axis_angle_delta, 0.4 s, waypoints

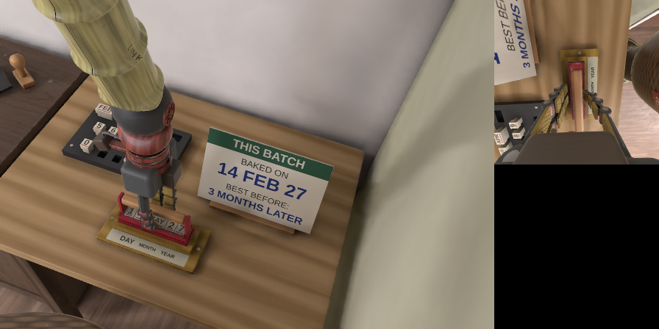R 402 -138 65, -2 0 -100, -93 37 2, 42. Camera -30 -222 785, 60 -10 -79, -5 -100 8

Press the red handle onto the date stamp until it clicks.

position: -0.1 0.0 3.1; rotation: -0.68 0.05 -0.73 0.1; gripper: 4.3
